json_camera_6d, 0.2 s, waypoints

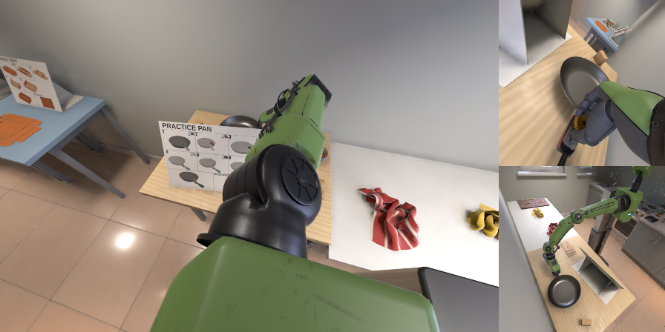R 95 -192 893, 10 49 87, -98 -11 18, 25, tips 14 25 124, 24 64 125, 6 67 125, -10 41 65. Base. Head -74 56. Camera 700, 0 -56 -83
{"arm": {"position": [0.095, -0.192, 0.893], "rotation": [-0.184, 0.866, -0.465, -0.978, -0.113, 0.177], "gripper": 0.025, "thumb": [0.014, 0.025, 0.124], "index": [0.024, 0.064, 0.125], "middle": [0.006, 0.067, 0.125], "ring": [-0.010, 0.041, 0.065]}, "base": [0.000, 0.000, 0.000], "head": [-1.300, 0.970]}

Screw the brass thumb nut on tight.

{"arm": {"position": [0.097, -0.192, 0.893], "rotation": [-0.518, 0.680, -0.518, -0.854, -0.376, 0.359], "gripper": 0.010, "thumb": [0.016, 0.036, 0.122], "index": [0.023, 0.060, 0.124], "middle": [0.006, 0.062, 0.124], "ring": [-0.010, 0.041, 0.062]}, "base": [0.000, 0.000, 0.000], "head": [-1.299, 0.970]}
